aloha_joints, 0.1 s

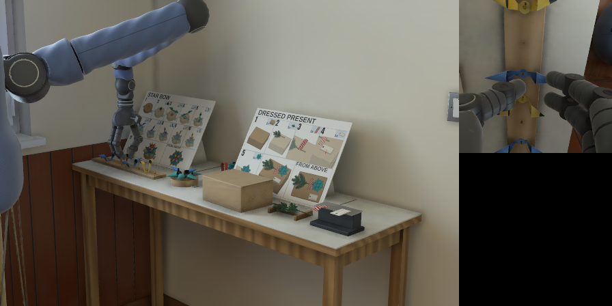R joints -20 112 5 126 -65 8 9, 513 -551 71, -1 1 -100, -54 84 1, 24, tips 0 -24 177, 15 22 178, -15 23 178. Torso joints 610. Base. Camera -2057 -442 645, 96 -19 -22, -20 -98 1
[-0.342, 1.960, 0.085, 2.195, -1.130, 0.145, 0.164, 0.16, 0.000, -0.024, 0.177, 0.015, 0.022, 0.178, -0.015, 0.023, 0.178, 0.610, 0.000, 0.000, 0.000]

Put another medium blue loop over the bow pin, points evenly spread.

[-0.345, 1.957, 0.083, 2.197, -1.128, 0.140, 0.165, 0.16, 0.000, -0.023, 0.177, 0.015, 0.023, 0.178, -0.015, 0.022, 0.178, 0.609, 0.000, 0.000, -0.001]
